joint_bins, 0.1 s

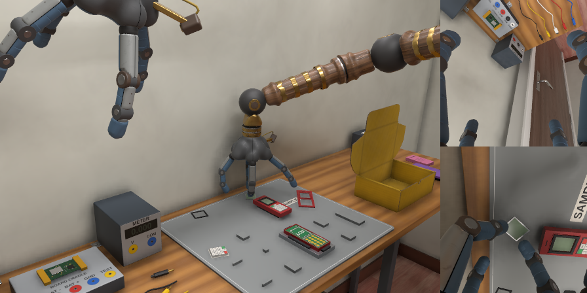R joints 38 75 -106 71 80 -70 -86, 780 -274 39, -1 0 -100, -54 84 0, 30, tips 0 -25 179, 140 0 161, 0 25 179, -75 0 179. L joints -43 106 81 117 -82 -76 -88, 706 409 501, 47 14 -87, -87 19 -45, 195, tips 0 110 179, 110 0 179, 0 -110 179, -110 0 179. Torso joints 469. Camera 229 787 606, 50 -80 -34, -85 -53 1

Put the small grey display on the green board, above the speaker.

128 128 128 127 128 128 128 39 128 128 128 128 128 128 128 128 128 128 128 128 128 128 128 128 128 128 128 255 128 128 128 128 128 128 128 128 128 128 128 128 128
